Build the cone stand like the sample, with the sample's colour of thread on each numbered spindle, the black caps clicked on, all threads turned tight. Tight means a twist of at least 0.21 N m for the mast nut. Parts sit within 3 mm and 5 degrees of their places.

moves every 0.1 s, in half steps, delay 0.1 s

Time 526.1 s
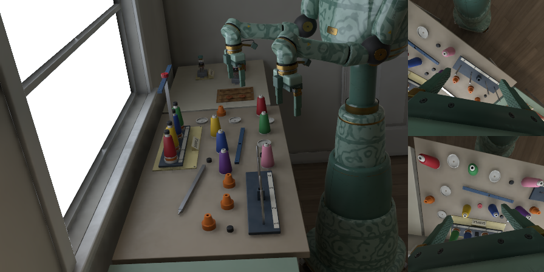C527 R515669702500600500534500406110e587619704 L553661602500600501535501406110e624618607

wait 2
R496498507503496503500
R490498518509490505500
R482496526516482509500
R474494538522474512500e500500503
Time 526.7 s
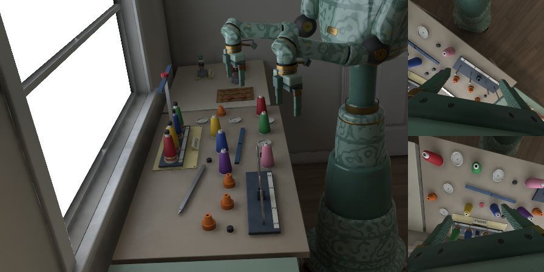C527 R514669705498600504539505408110e587619705 L553661602500600501535501406110e624618607

R466488547529468515500e501500501
R458482553536462516500e500502506
R448472561545454519500e501502511
R440460564551446519500e501502511
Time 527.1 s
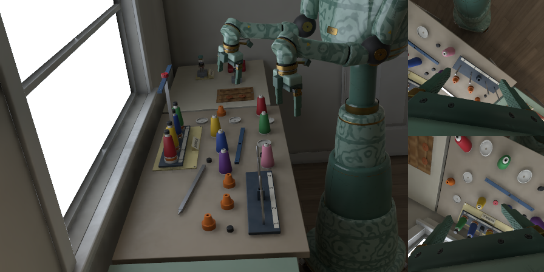C527 R506667715484596524558529424110e587619706 L553661602500600501535501406110e624618607

R433446566559440518500e502502513
R425432562569434516500e501502514
R422416551579430514500e502502515
R420398535588428512500e501504517
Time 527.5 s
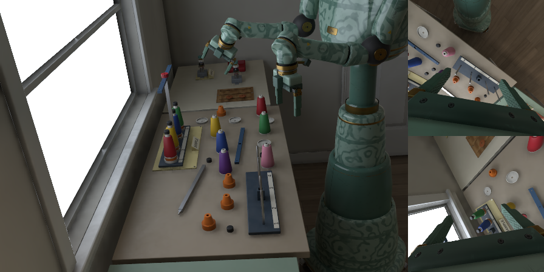C527 R491654728457575550577560476110e586619709 L553661602500600501535501406110e624618607

R420386517597428509500e501504520
R420374493608426506500e500502521
R426368466616426505500e501502523
R436368434625428505500e501502523
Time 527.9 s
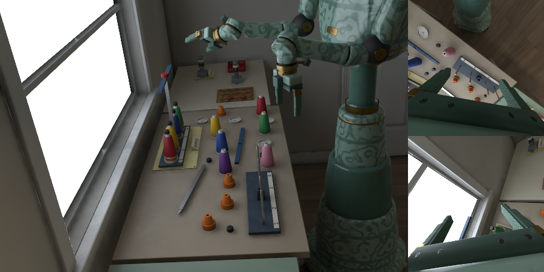C527 R475631730425533557565549558110e586620713 L553661602500600501535501406110e624618607

R450374404635432506500e500502524
R465388377641438508500e499500526
R481402351649440513500e493498529
R498424332654442520500e489498530
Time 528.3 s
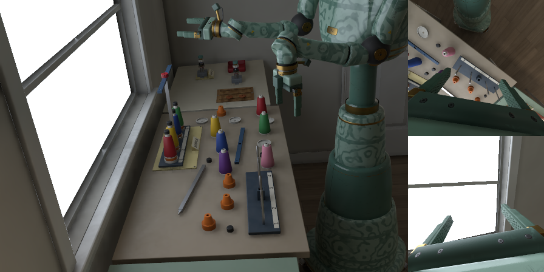C527 R464606709404488524526470592110e586620717 L553661602500600501535501406110e624618607

R519458323657446526500e488496532
R537494327655450531500e488496532
R555528337654450539500e486494536
R569562358651448544500e486494536
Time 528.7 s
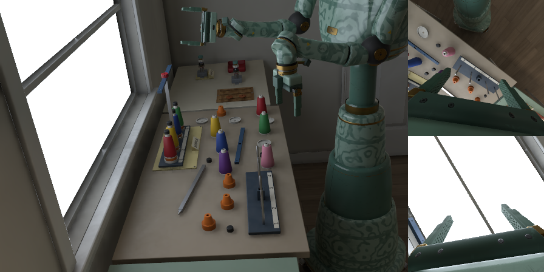C527 R469600673410478464516403519110e584619722 L553661602500600501535501406110e624618607

R577594384650446549500e485492538
R583616413647442552500e484490536
R581632449642440552500e485490532
R577642483636436552500e486490530
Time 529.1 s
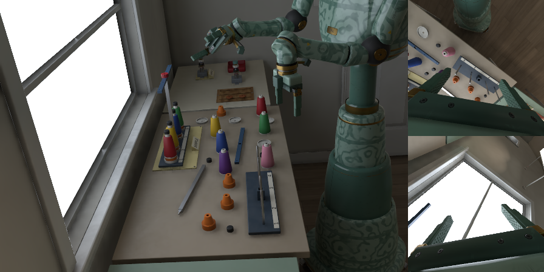C527 R484620651435514426555442440110e582618728 L553661602500600501535501406110e624618607

R570640517629434548500e486492528
R555622544623430546500e479488527
R525572550610422548500e448472525
R493522550597414547500e421454525
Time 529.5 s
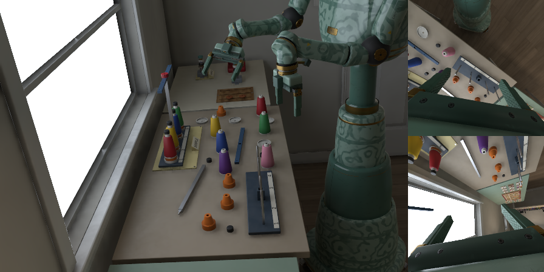C527 R497646655457562435589521461110e579616733 L553661602500600501535501406110e624619607

R473498559590414543500e413442524
R466490574586420537500e421440525
R465484587579426528500e430440524
R465478592573432523500
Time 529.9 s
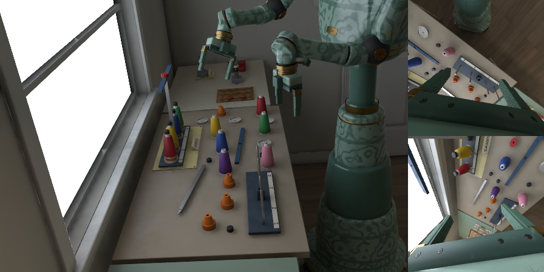C527 R492646668467586461578548540110e563606739 L553661602500600501535501406110e624618607

R464472594568438518500
R465470590560448511500
R470468581551458506500
R477470571545464503500
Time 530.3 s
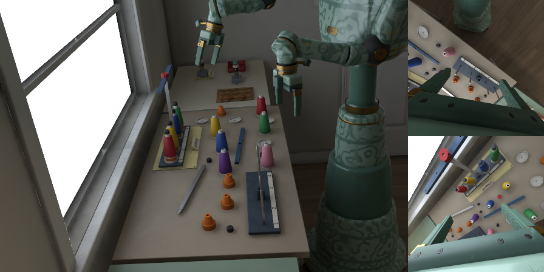C527 R484640687468594489546525585110e553595744 L553661602500600501535501406110e624618607

R481472561537470501500
R484476548528478501500e484472512
R491482534518486500500
R495490520511494499500
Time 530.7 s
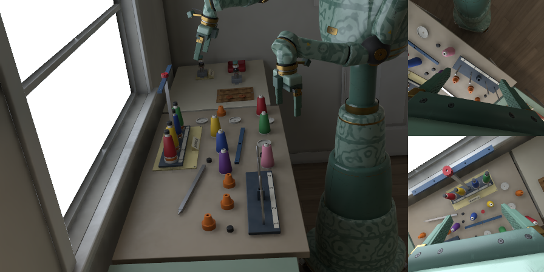C527 R480635699467594506527503596110e549588747 L553661602500600501535501406110e624618607

hold
hold
R501500499500500500500
hold
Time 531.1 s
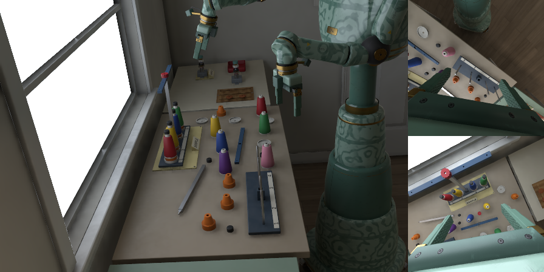C527 R480634700467594509526500597110e548587747 L553661602500600501535501406110e624618607

L500498503500504500500
L495492514497524503500
L489484528496550507500
L484476542492576512500
L480470552491596513468
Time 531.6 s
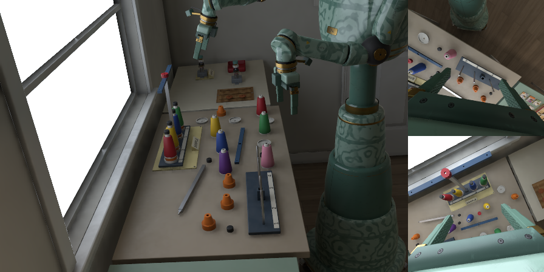C527 R480634700467594509526500597110e548587747 L552659605497600499519500402110e624618606

L477468555491602513500
L477470555491602513500
L476468559485606514500e475486456
L476468559481604512500
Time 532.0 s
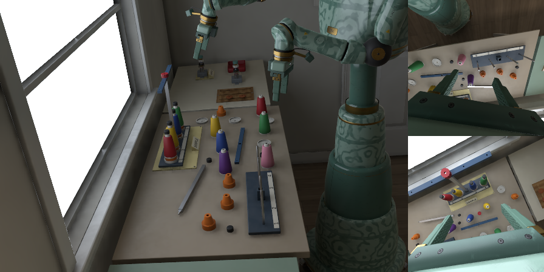C527 R480634700467594509526500597110e548587747 L547653616486599498450491414078e622617599

L476466559478604513500
L475466561475602513500
L476466559471600511500
L476466557468600512500
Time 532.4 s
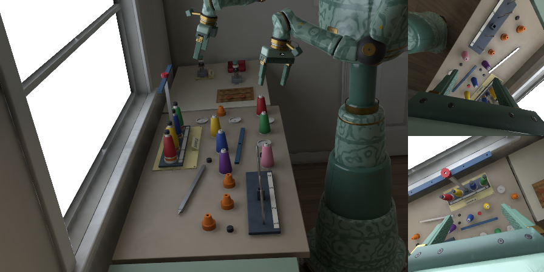C527 R480634700467594509526500597110e548587747 L542646629474596497407474474078e615613592

L476466559465600512500
L476466559462598512500
L478466558459596509500
L476466557455594508500
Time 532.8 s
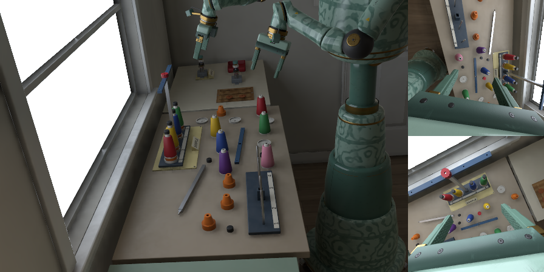C527 R480634700467594509526500597110e548587747 L537639641462593495418469548078e604606591

L477466555454592510500
L479468554457586509500
L484476542466568507500
L490482529478548504500
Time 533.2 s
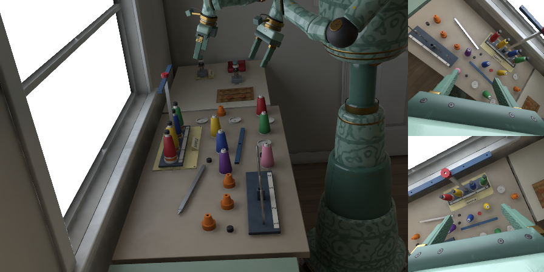C527 R480634700467594509526500597110e548587747 L532632653452587493469490595078e593596593

L495490514490524502500
hold
L500500500500500500500
L501500499
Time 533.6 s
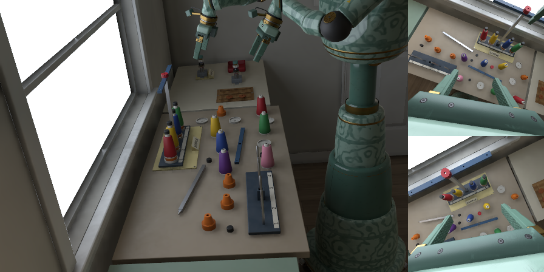C527 R480634700467594509526500597110e548587747 L531630657449586495491500600078e590593594

B500500499
B500503491
B500508477
B500513461
B500518446
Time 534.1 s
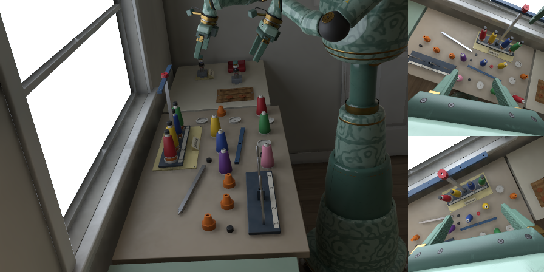C527 R481635704467594510528500596110e551587748 L531630659449586497494500600078e588593594

B500521436
B501524430
B501524428
B501522432
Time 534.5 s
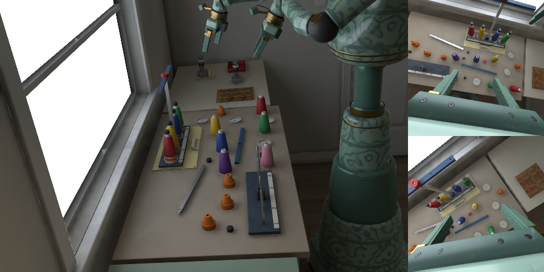C527 R493634722470594515545500589110e570587754 L534630669449586506511500599078e579593595

B501520439
B500516451
B500512465
B500506483
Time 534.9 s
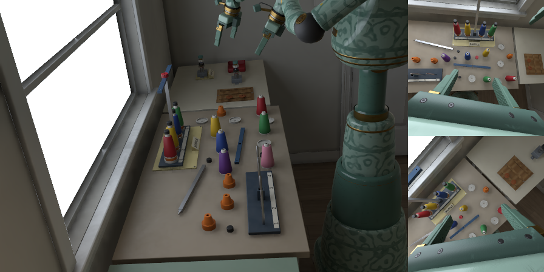C527 R508634738473594521560500580110e589587756 L539630678451586515529500596078e570593598

hold
hold
hold
hold
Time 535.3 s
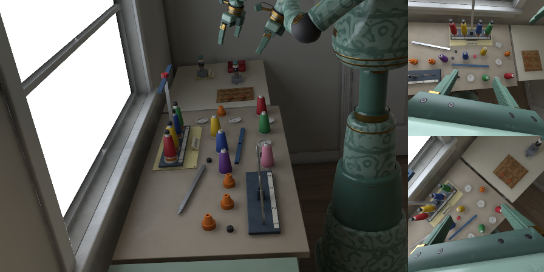C527 R511634740473594521562500578110e592587755 L540630680451586516532500595078e569593599

hold
hold
hold
hold
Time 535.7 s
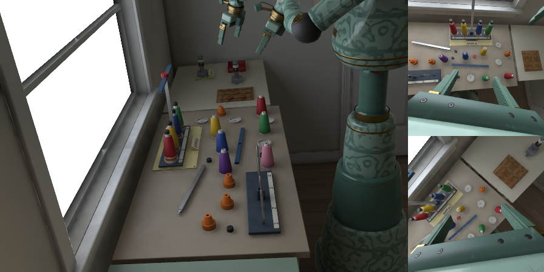C527 R511634740473594521562500578110e592587755 L540630680451586516532500595078e569593599

hold
R501504499 L501504499
R501512499e500510503 L501512499e497510500
R501520499e499518504 L501520499e496518499
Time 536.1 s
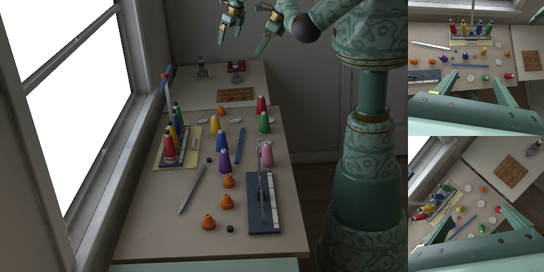C527 R511635740473594521562500578110e592587755 L540631680451586516531500595078e569593599

R500528500e499526504 L500528500e494526500
R499532501e499532504 L499534501e497532500
R501542501e500540503 L500542500e497540500
R501546499e499542501 L501546499e497542500
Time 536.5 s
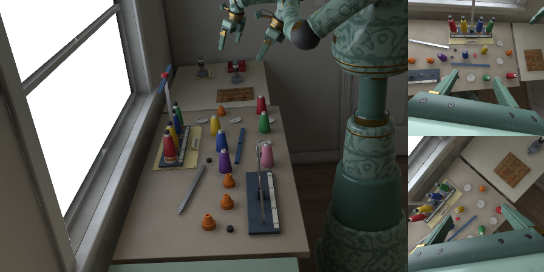C527 R511642740473594521562500578110e592592756 L540638680451586516531500595078e568598599

R501554499e500544500 L501554499e499544499
R500552500e500544500 L500552500e499544499
R500544500e499542501 L501544501e497540500
R500540500e499540501 L501540501e497540500
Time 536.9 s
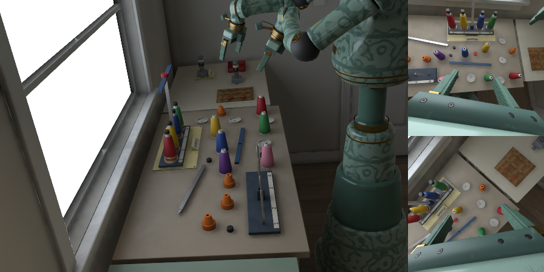C527 R511653740474594521562500578110e592601756 L540648680451586516531500595078e568607598

R501540499e499540501 L503540500e497542500
R501544499e500542503 L501542499e497542500
R501542499e500542503 L501542499e497542500
R501542501e499542501 L500542500e497542500
